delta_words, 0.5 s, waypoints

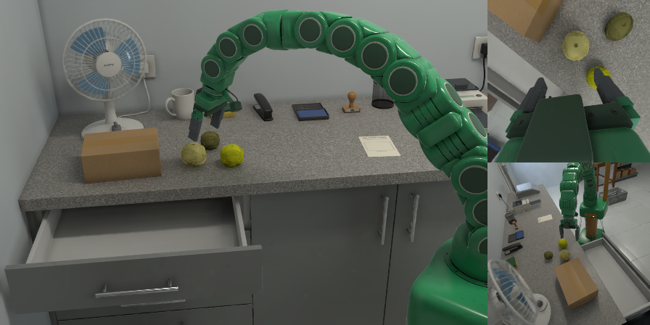R -129 665 1525, -26 95 17, 55 0 84, 94. Camera 1716, -1 45 89, 100 3 0

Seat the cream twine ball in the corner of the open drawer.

R left 30 down 35 away 51 tipaway 1 ccw 1 tipleft 2
